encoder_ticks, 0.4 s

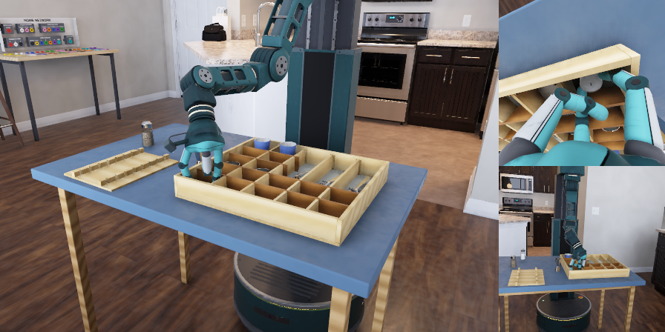R joints 13 23 70 35 -71 122, 545 -44 37, -2 4 -100, -76 -65 -1, 42, tips 0 29 106, 33 19 153, -17 10 162. Torso joints 695. Base. Camera 1242 458 415, -81 -45 -36, -49 87 1
2200,2307,2846,2446,1236,3438,42,0,29,106,33,19,153,-17,10,162,695,0,0,2048

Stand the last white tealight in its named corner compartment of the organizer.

2202,2308,2844,2448,1236,3437,45,0,29,106,39,22,154,-16,10,162,695,0,0,2048
